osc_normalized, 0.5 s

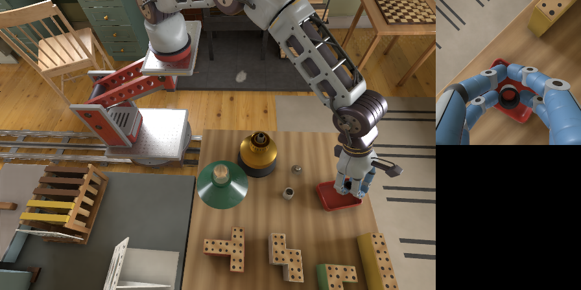R 889 -582 97, 31 -30 -90, -69 -72 0, 0, tips 18 -7 146, 18 6 146, -18 20 146, -18 -19 146. Base. Camera 567 -815 702, -9 51 -86, 100 7 -6

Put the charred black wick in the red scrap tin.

[-0.001, 0.002, -0.228, 0.000, 0.000, 0.000, 1.00, 0.000, 0.000, 0.000, 0.000, 0.000, 0.000, 0.000, 0.000, 0.000, 0.000, 0.000, 0.000, 0.000, 0.000, 0.000]
